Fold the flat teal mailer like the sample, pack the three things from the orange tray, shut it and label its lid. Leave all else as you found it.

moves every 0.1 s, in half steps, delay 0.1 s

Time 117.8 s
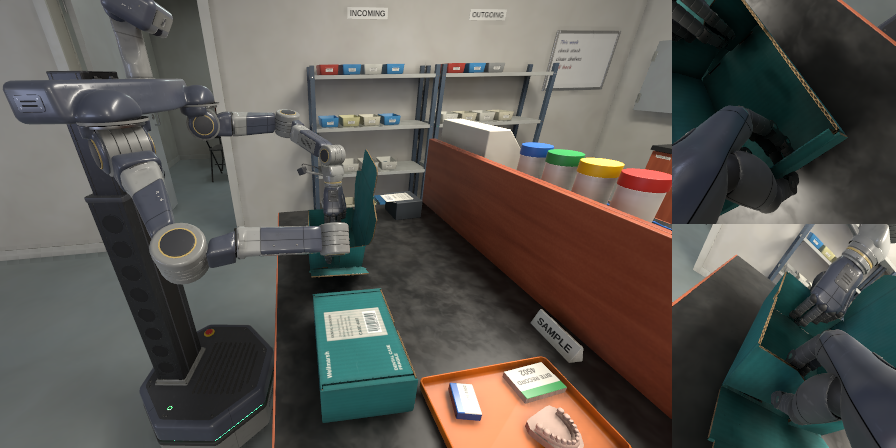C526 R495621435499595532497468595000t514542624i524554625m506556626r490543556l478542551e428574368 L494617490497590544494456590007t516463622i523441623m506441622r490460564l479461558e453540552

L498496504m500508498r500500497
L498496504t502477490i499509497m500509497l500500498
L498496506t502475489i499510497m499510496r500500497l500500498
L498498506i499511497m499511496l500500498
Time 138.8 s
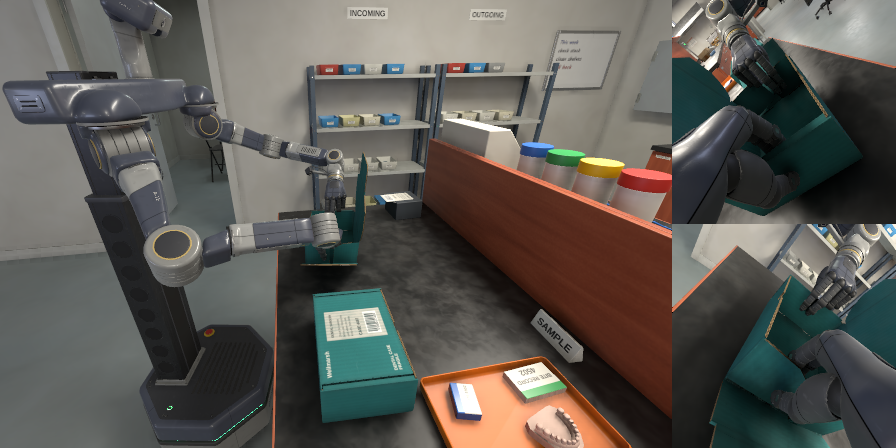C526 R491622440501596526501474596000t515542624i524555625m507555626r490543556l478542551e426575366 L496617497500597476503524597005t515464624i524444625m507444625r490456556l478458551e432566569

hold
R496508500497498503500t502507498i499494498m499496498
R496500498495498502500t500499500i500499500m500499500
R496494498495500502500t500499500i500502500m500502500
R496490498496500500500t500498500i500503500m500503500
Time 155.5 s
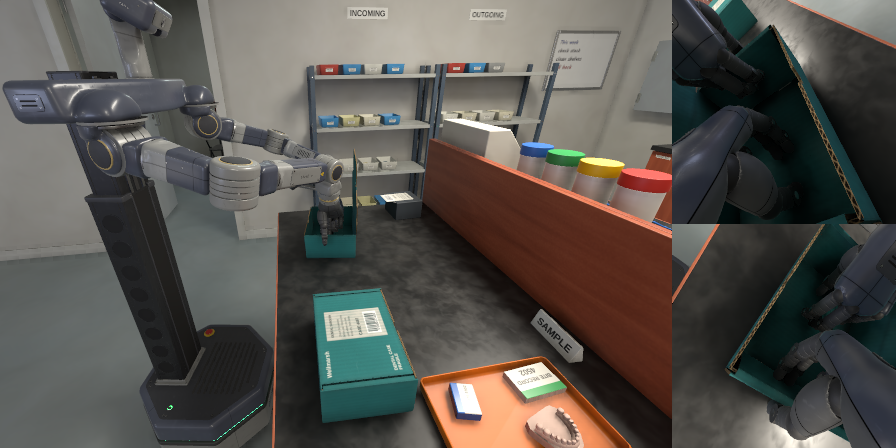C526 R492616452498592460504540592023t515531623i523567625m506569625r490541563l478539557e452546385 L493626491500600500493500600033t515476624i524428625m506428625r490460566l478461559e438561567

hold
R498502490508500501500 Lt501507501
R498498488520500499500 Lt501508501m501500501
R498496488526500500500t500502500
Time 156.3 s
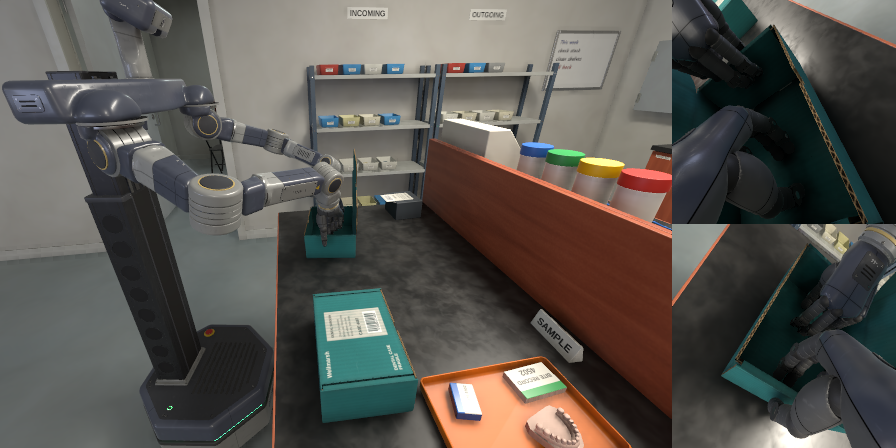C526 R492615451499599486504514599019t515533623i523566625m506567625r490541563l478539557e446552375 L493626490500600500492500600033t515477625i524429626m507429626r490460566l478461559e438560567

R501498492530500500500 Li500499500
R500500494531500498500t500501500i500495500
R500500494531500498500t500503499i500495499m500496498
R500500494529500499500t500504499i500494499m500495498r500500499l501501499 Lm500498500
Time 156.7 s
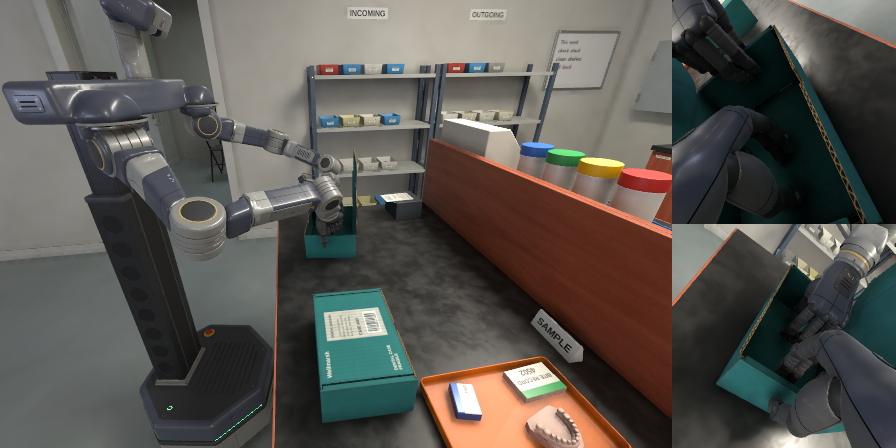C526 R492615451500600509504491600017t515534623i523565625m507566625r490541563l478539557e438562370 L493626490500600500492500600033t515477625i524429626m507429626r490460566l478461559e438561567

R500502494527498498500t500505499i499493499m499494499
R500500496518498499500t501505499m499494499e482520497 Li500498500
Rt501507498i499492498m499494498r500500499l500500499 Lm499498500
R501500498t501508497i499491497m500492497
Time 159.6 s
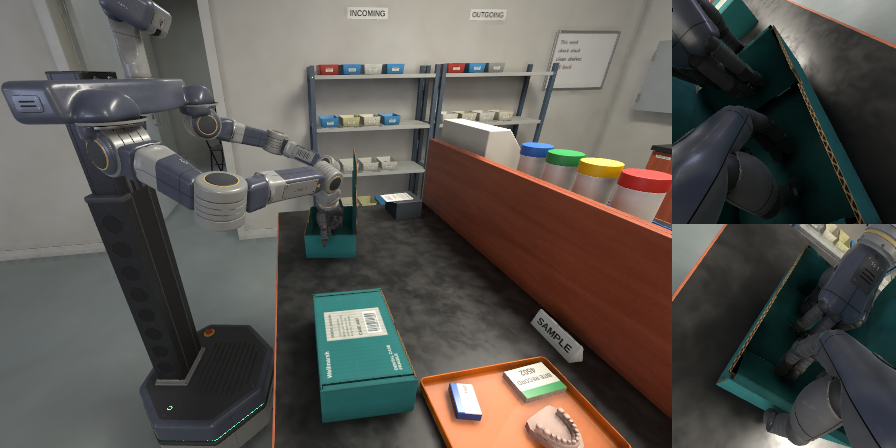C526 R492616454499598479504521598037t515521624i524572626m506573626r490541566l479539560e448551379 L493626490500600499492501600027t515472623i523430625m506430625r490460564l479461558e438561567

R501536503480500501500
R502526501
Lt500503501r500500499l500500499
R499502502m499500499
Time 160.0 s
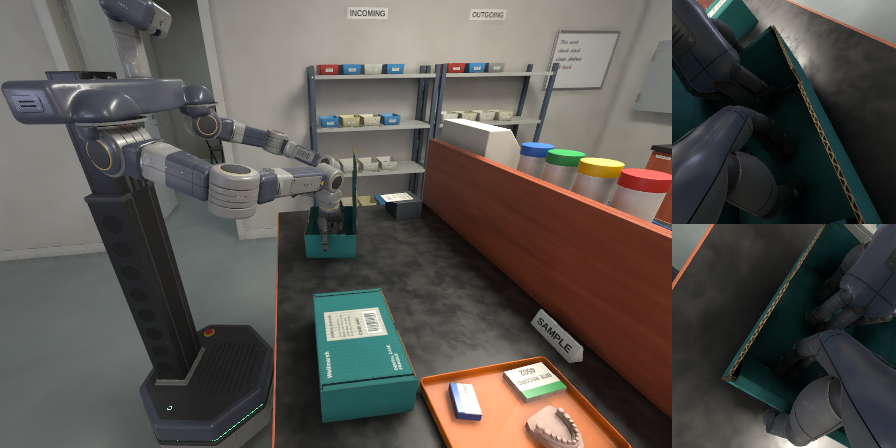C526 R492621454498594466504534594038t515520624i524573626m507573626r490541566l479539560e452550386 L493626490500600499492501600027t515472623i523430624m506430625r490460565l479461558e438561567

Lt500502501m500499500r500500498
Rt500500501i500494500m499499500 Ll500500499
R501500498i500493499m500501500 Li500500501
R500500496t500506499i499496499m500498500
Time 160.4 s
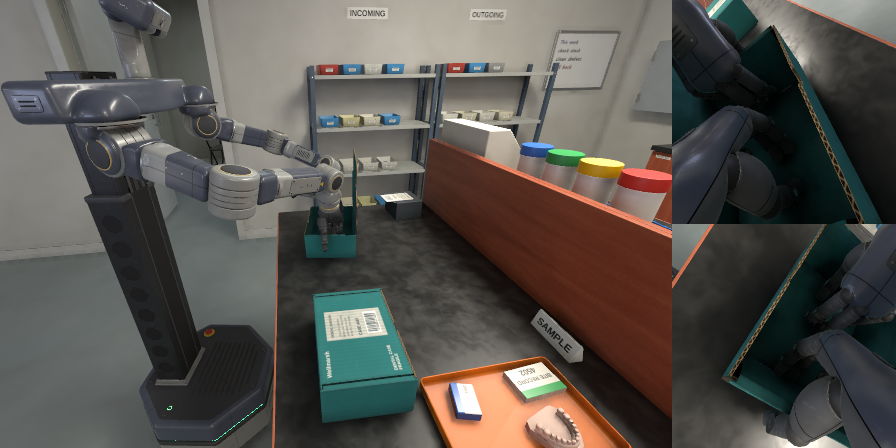C526 R492621454498594466504534594039t515519624i524572626m506573625r490541566l479539560e452550385 L493626490500600499492501600027t515472623i523430624m506430624r490460563l479461557e438561567

R499500493t502521495i499493498m500493498r500500498l500500498 Lt500501501i500501501m500500501r499499499l501499499
R499500493t503532490i498487496m500486495r500500497l501500497
R499498493t503528490i498483495m500486495 L495526507t500502501
R500496496t502526491i498481494m499483494r500500497l501501497 Lt500503501
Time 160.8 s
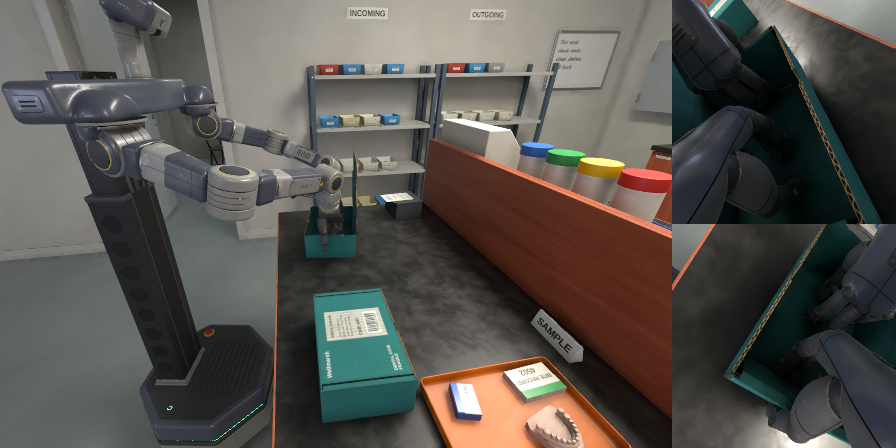C526 R492621453498594466504534594027t515528623i524569625m506571625r490541564l479539558e451550384 L493626490500600499492501600027t515472623i523430625m506430625r490459562l479460556e438561567

R500496500i498483495m499485495r500500497 Li500499500
R500494500t503524491i498485496m499487496l500500498 Lt500503501m500499500r500500501l500501501
R500494500500500500500t503525490r499500497l500500498 Lt500504501
R500492500t503526489i499489497m500493498r499500497l500500498 Lr500501502l500501502
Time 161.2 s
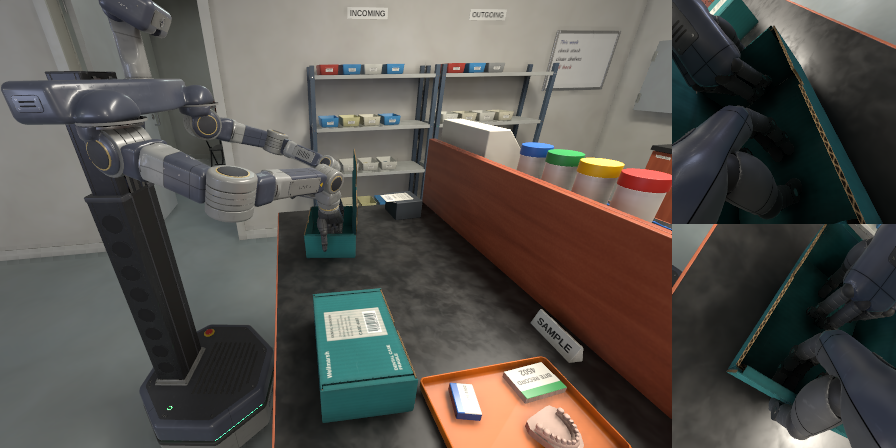C526 R492621452498594466504534594010t515534622i522558623m506559621r490541561l479540555e451550383 L493626490500600499492501600027t515472623i523430625m506430625r490459562l479460556e438561567

R500492500503502499500t503527489m500494499r500501497l500501498
R500492500t504528488i499490497m500494499l500501498
Rr500501498
Rm500493497r500501498 Lt500503502
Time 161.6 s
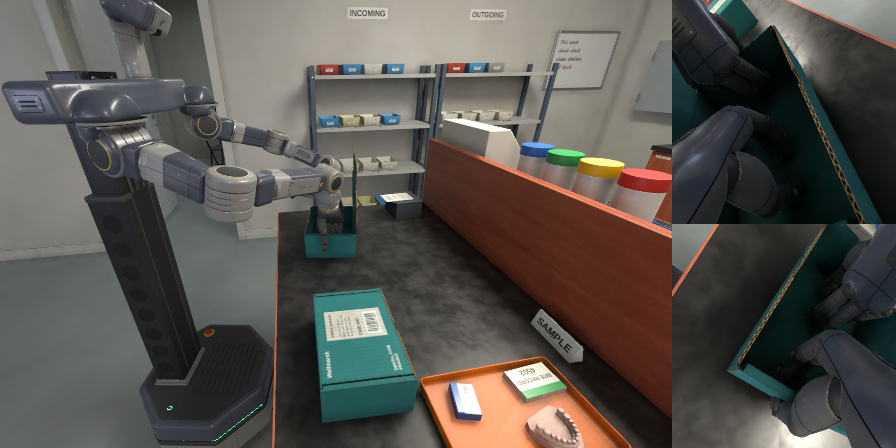C526 R492620452498594467504533594006t515536623i522556624m506557622r490543559l479541553e450550383 L493626490500600499492501600027t515472623i523430624m506430624r490460564l478461558e438561567

Rt503527487l500501499
Ri499489495 Lt500503501r500499499l501500499
Rm499492497 Lt500504501
hold
R500494500t502525489i498490497m499493498 Lt500505501r500500501
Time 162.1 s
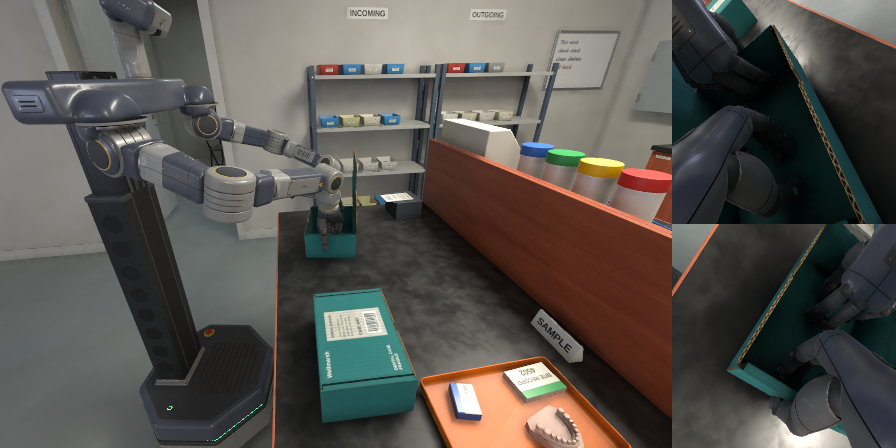C526 R492620452498595467504533594006t515536623i523556624m506557623r490545558l478542551e450550382 L493626490500600500492500600027t515472623i523430625m506430624r490459563l479461557e438561567

R500490500t502522491i498492497m500495498r500499499 Ll500500501
R500486500503500499500t501519492i498493497m500496498
R501482498t501518493i499493497m500497498e499488493
R501480498504502500500t501517494i499494498m500498499 Lt500504501
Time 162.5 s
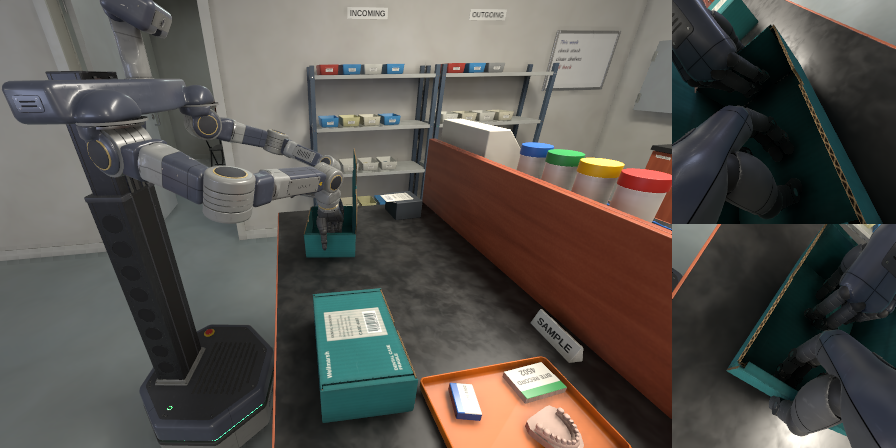C526 R492619452499595468503532595006t515536623i523557624m506557623r490545558l478542551e450550382 L493626490500600499492501600027t515472623i523430624m506430624r490459564l479461558e438561567

R501480498t501515495r500499499 Lt500503501
R500484500506500500500t501514495i498489497m500492498r500499498 Li500500501
R501488498517500501500i498487496 Lr500500499l500500499
R500492496529500499500
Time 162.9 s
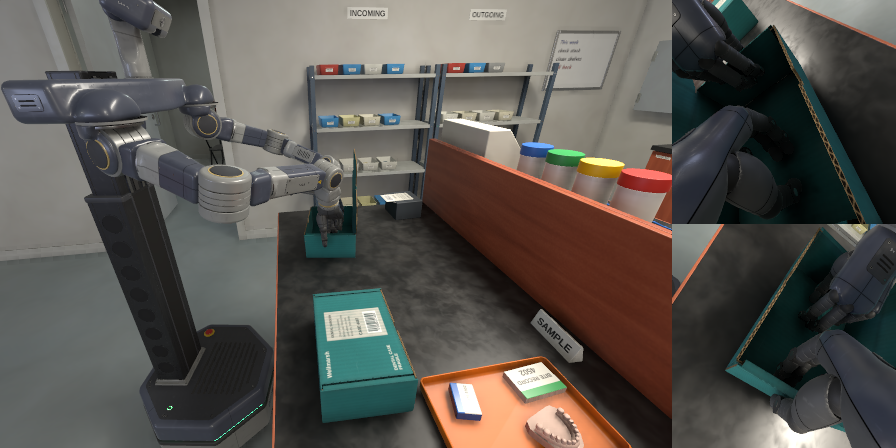C526 R492616451498596473504527596006t515538623i523558626m507559624r490544556l478542551e449549380 L493626490500600499492501600027t515472623i523430624m506430624r490459564l479461558e438561567

R499494493533500499500
R499494493535498499500
R500494494535498499500t501514495i499489496m499492496e464542472 Li500499501
R500494494535500499500 Lt500504502
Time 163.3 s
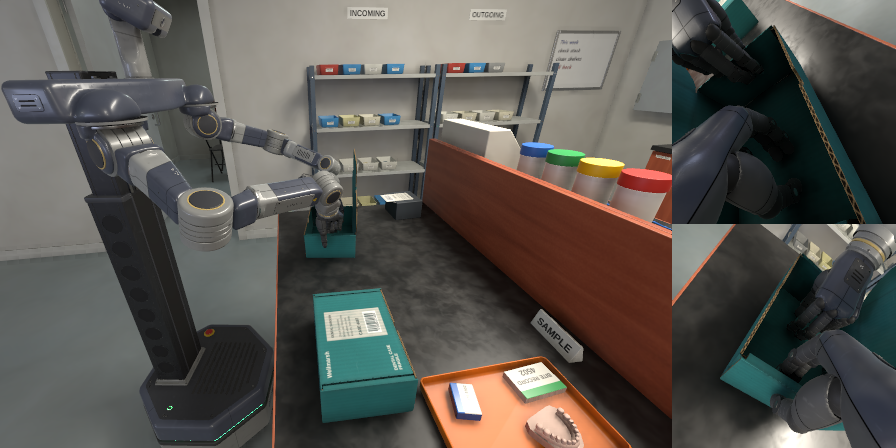C526 R492616451499600499504501600005t515538623i523557626m507558625r490543556l478542551e441558372 L493626490500600499492501600027t515472623i523430625m506430624r490459563l478461557e438561567

R499494493535500499500 Lr500500501l501500501
R500494494533498499500i498490497 Lt500505501
R500496496520498498500
hold
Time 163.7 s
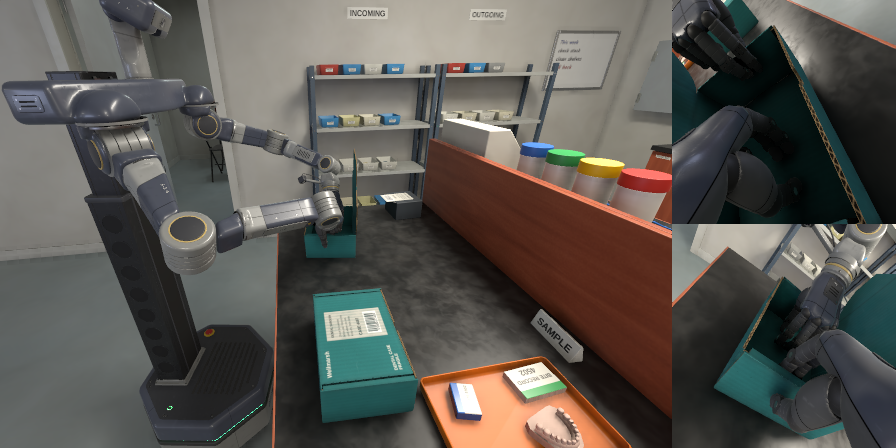C526 R492616451501597523503477597005t515538623i525557626m506558625r490543556l478542551e433569368 L493626490500600499492501600027t515472623i523430625m506430625r490459564l479461558e438561567

hold
R500504500499500502500
R500510500 Lr500500501
R498516499
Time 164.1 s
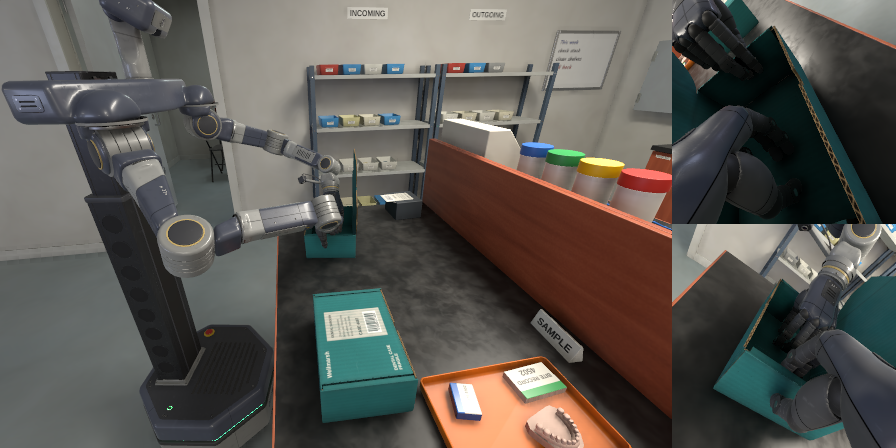C526 R492616451501597525503475597005t515538623i525557626m506558625r490543556l478542551e432571368 L493626490500600499492501600027t515472623i523430625m506430625r490459564l479461558e438561567

R498524499
R498530499
R497534501e500506506
R499534502e502504505
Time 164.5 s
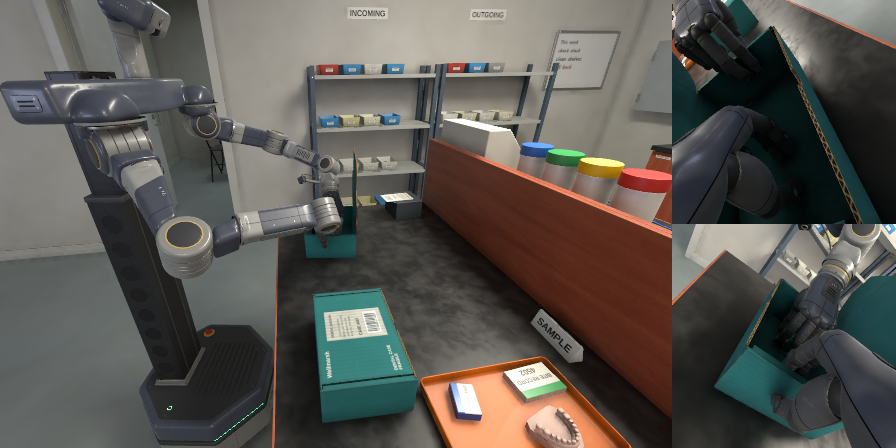C526 R492617450502597526503474597004t515539623i525558626m506559624r490543556l478542551e431572369 L493626490500600499492501600027t515473623i523430625m506430625r490459565l479461558e438561567

hold
hold
hold
R498532499
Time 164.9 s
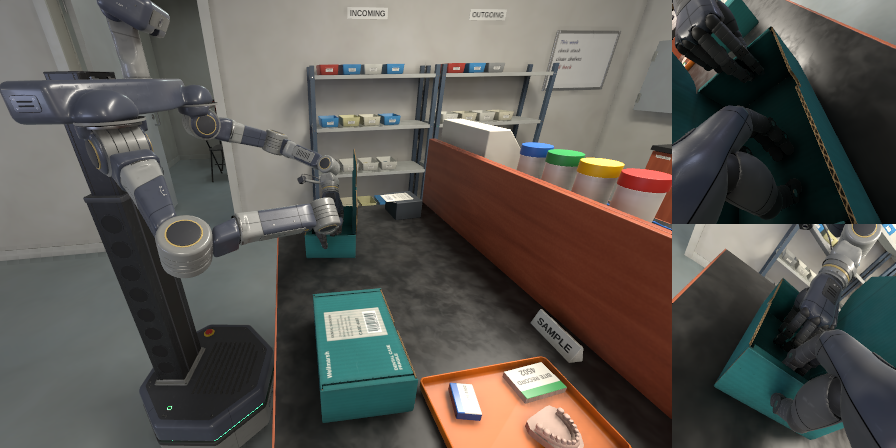C526 R492617451502597526503474597004t515539623i525557626m506559624r490543556l478542551e432571369 L493626490500600499492501600027t515473623i523431625m506430625r490459565l479461558e438561567

hold
R497534501 L497526507
R497536501t502511496i497491496m499493497
R497540501
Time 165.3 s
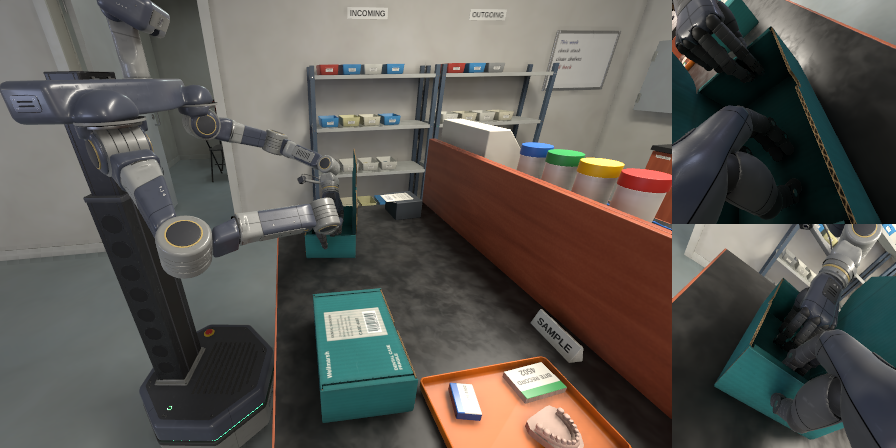C526 R492617451503597526503474597004t515539623i525557626m506559624r490544556l478542551e431571369 L493626490500600499492501600027t515473623i523431625m506430625r490459565l479461558e438561567

R497542501t502510497m500494498
R498544499
Rt501510497i499492497
hold
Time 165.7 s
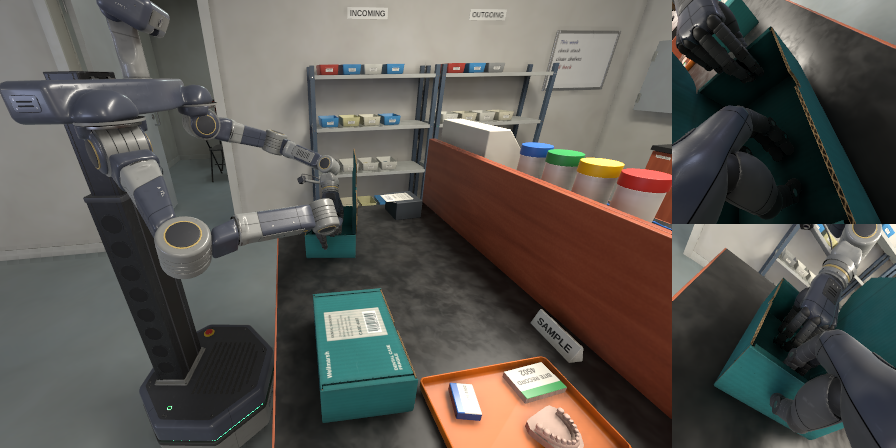C526 R492618451504596526502474596005t515538623i524558626m507559625r490544556l478542551e431572369 L493626490501600499492501600027t515472623i523430625m506430625r490459565l479461558e438562567

hold
R498518499t501506499i499495499m499497499 L498486510m501499500l500500501
R497496501t500501500i499500500m500499500 L497444512t500507502i501496501m501497501e501460518
R497494501t500498500i499501500m500501500 L501410507t500507501i501495500m500494501r500500501e502446520
R493496501t500498500i500502500m500502500 L495402507t500507500i500494500m500494500e501446518
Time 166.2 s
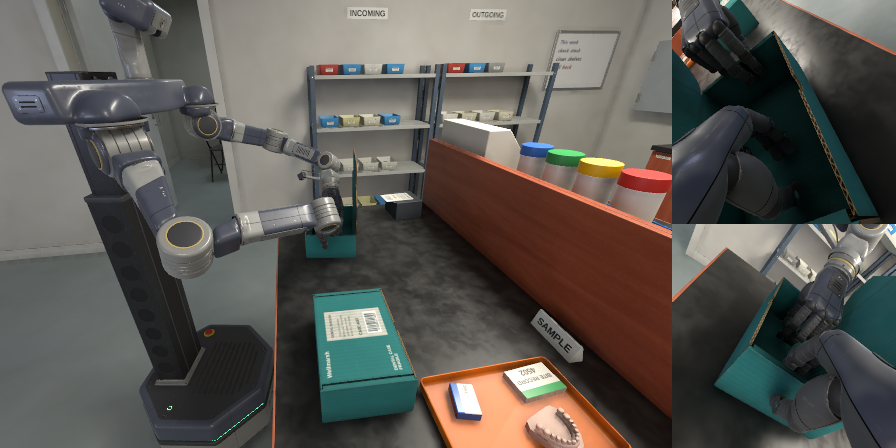C526 R492617451502597524503476597006t515538623i524558626m506559625r490543556l478542551e431571368 L493621492500600500493500600033t515477624i523429626m507429625r490459565l479461559e438558569

R491496501t500497499i500503499m500504499 L490402513498498499500e497452518
R494488500t500492500i500509499m500507499r500499502l500499501 L490408524i500498500e489458521
R497450501491502501500t500483501i500516500m500515500r500498504l500498504 L485426546496496498500e469474533
R499408497482506501500m500513501r500497505l500499503e527426481 L481444568494492500500e448486543
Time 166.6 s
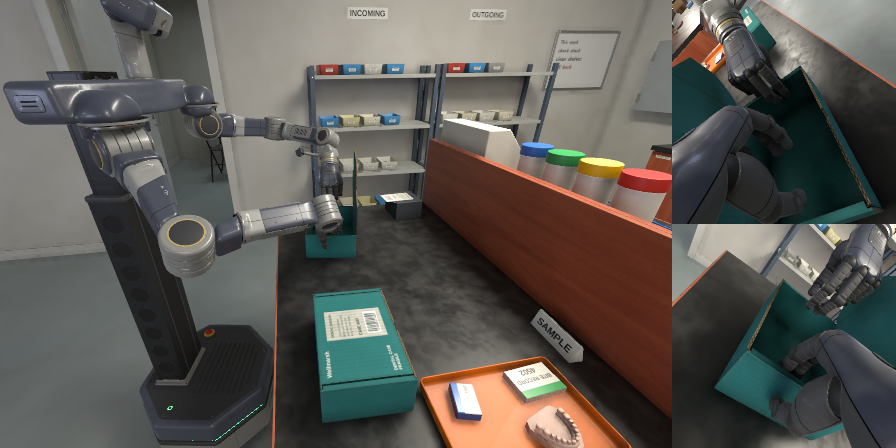C526 R492616451501597524503476597015t515533623i524562625m507563624r490543556l478541551e432570368 L492600495500600500492500600046t515483624i523423626m506423625r490459566l479461559e436547574

R491394475480518502500t500489501i500509500r500498506l501499505e510416465 L475462583492490499500e437498548
R485404446483532504500r500500504e482424449 L472476588490490498500e428508544
R481420421485542505500r500501503l501499504e456432439 L470480587490490498500e426512539
R478436407488550504500t500499500r500500502e439440438 L470480587492490499500e429514531
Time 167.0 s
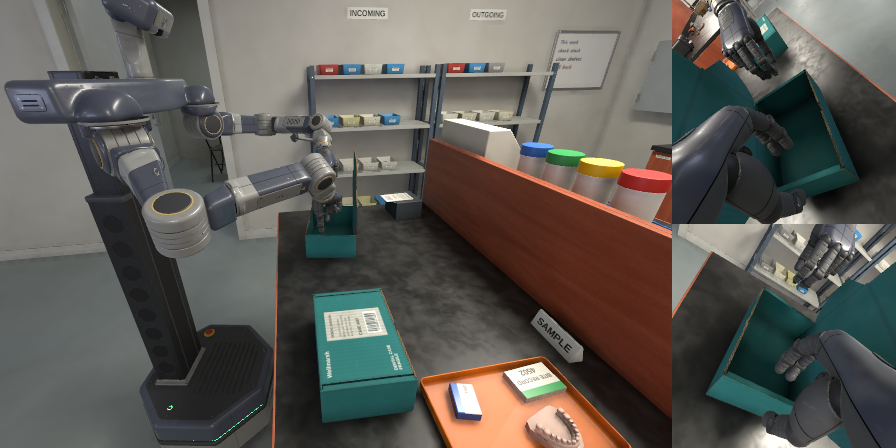C526 R491595444501599511517489598044t515518624i524577625m507576625r490540563l479540557e433553360 L488590512502600493485507599046t515484624i524423626m506423625r490459566l479461559e422546584

R477448398491552505500r500500502l500500502e427448442 L470482587492490499500e431512526
R476458395493552506500e420454448 L472482588490490498500e433510520
R477468393494552504500r500500501l500500501e414462456 L473482591490490498500e437508515
R477476389495552502500e411470463 L472482590492488499500e442508511
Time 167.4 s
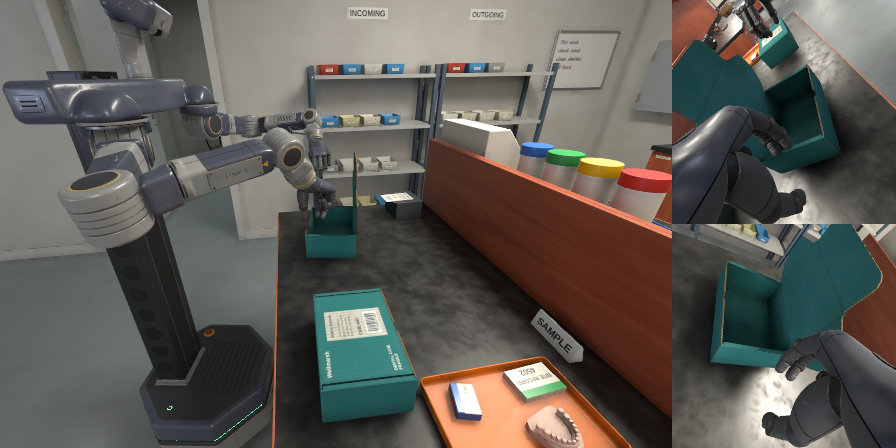C526 R486582422500600503553498585045t515517624i524577625m507576625r490541565l479539559e416541346 L482586532505599486477515596046t515484624i524423626m506423625r490459566l479461559e405548590

R477484387497550501500e408480471 L472482590492488499500e449504507
R476492386497548501500e409488480 L472482588492490499500e455502505
R476496384499548502500e413490486 L472482588492490499500e458504502
R476498384500548500500e419492492 L473482582492490499500e467502501
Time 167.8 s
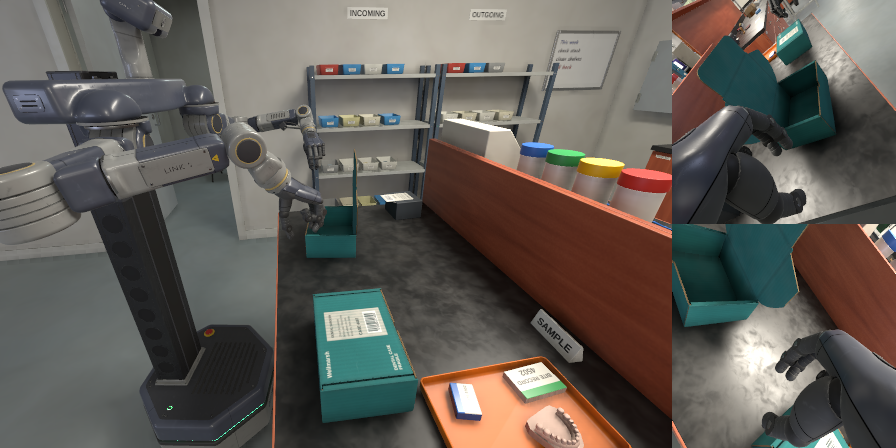C526 R481578397500600500582500558045t515517624i524577625m507576625r490541566l479539560e395536340 L476582552508598480469522593046t515484624i524423626m506423625r490459566l479461559e392550592

R476498386498548499500e425492497 L483490551
R476498386497548501500e435492501
R478498385499548502500e442488504 L498500499500500500500
R477498382500548500500e448488506
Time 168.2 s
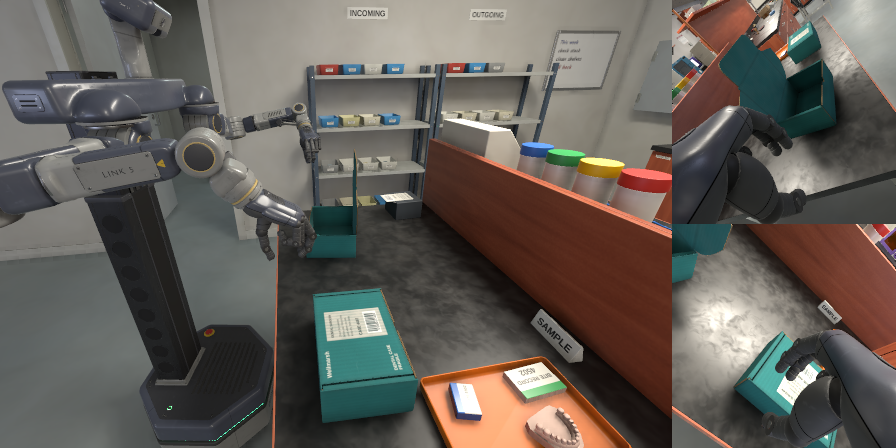C526 R476578371500600500597500524045t515517624i524577625m507576625r490541566l479539560e377535339 L472579563509597476465526590046t515484624i524423626m506423625r490459566l479461559e387550593

R476496384498548499500e454490507
R476496386498548499500e465488507
R476498386500548500500e474484506
R476496386500548500500
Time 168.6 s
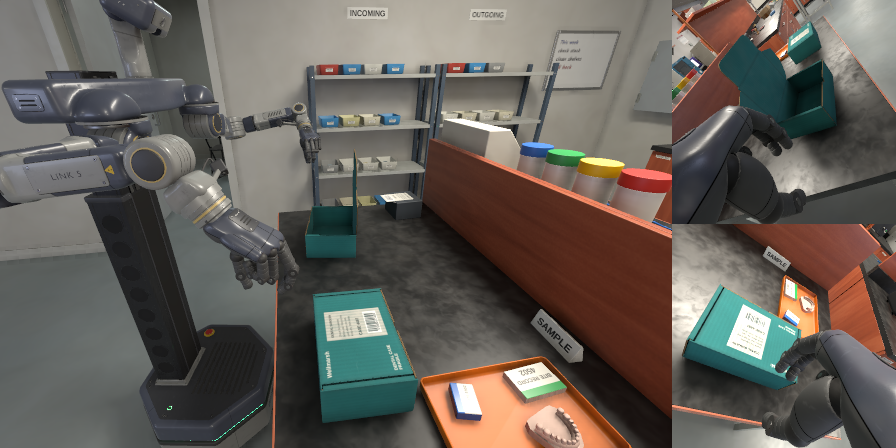C526 R471577345500600500599500487045t515517624i524577625m507576625r490541566l479539560e367532341 L472579563510597476465526590046t515484624i524423626m506423625r490459566l479461559e387550593

R476496384497548501500
R477498393497546501500e497488501
R485498436500528500500e504488500
R495498481
